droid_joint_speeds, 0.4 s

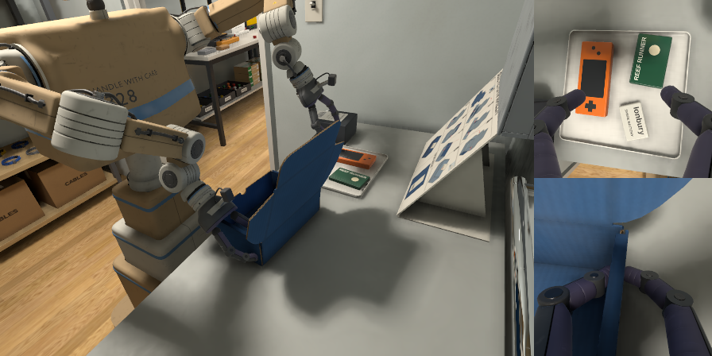R joints 87 0 -124 98 -72 -60 -71, 491 -120 30, 79 -5 -61, -6 -100 0, 3, tips 0 -14 145, 0 6 145. L joints 117 30 -122 109 -69 -15 -101, 492 293 148, 46 18 -87, 8 -98 -16, 75, tips 0 46 146, 0 -46 146. Torso joints 462. Base. Camera 799 -482 525, -48 69 -54, 85 53 -8

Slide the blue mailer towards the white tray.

[0.00, -0.02, 0.00, -0.03, 0.00, 0.02, -0.02, 1.00, 0.000, 0.000, 0.000, 0.000, 0.000, 0.000, -0.01, 0.02, -0.01, -0.01, 0.02, 0.00, -0.03, 0.41, 0.000, 0.000, 0.000, 0.000, 0.000, 0.000, 0.000, 0.000, 0.000, 0.000]
